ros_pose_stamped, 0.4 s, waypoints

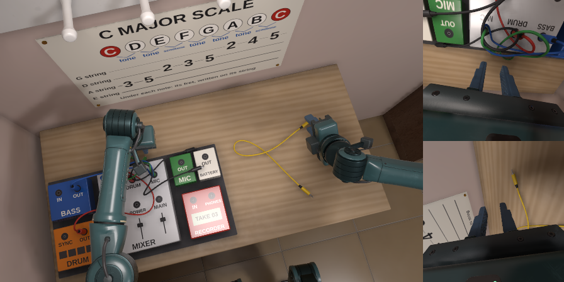R 584 -160 132, 70 1 -71, -71 -13 -70, 26. L 624 304 122, 0 5 -100, 9 99 5, 28. Base. Camera 347 155 1039, 27 -5 -96, -23 -97 -1
right_pose: {position: {x: 0.5844, y: -0.1599, z: 0.1319}, orientation: {x: -0.696, y: 0.610, z: -0.283, w: 0.252}}
right_gripper: {position: 0.0257}
left_pose: {position: {x: 0.6238, y: 0.3035, z: 0.1222}, orientation: {x: -0.046, y: -0.999, z: -0.024, w: 0.003}}
left_gripper: {position: 0.0279}
base: {forward: 0.0000, left: 0.0000, turn_left: 0.000}

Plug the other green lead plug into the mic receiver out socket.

right_pose: {position: {x: 0.5843, y: -0.1598, z: 0.1320}, orientation: {x: -0.696, y: 0.610, z: -0.283, w: 0.252}}
left_pose: {position: {x: 0.6225, y: 0.3084, z: 0.1127}, orientation: {x: -0.021, y: -1.000, z: -0.017, w: 0.004}}
